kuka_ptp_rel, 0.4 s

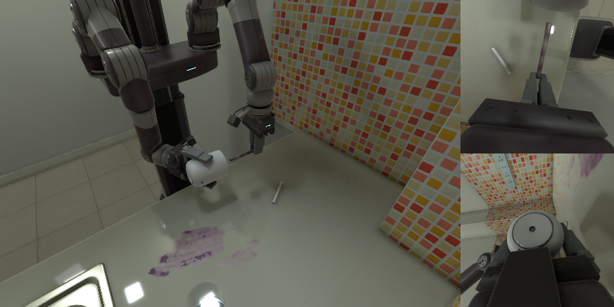R joints -2 64 54 73 -22 -102 84, 519 -93 110, 92 39 4, 5 -2 -100, 84. L joints -13 56 8 80 3 37 94, 524 75 114, -1 -3 -100, -99 12 1, 9. Torso joints 834. Camera 946 -288 552, -65 41 -63, 57 82 -6

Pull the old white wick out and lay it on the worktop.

R: GRIP(73.0)
L: PTP_REL {A1 2.76, A2 9.74, A3 -0.61, A4 -8.55, A5 -2.05, A6 -0.80, A7 16.02}
L: GRIP(0.0)
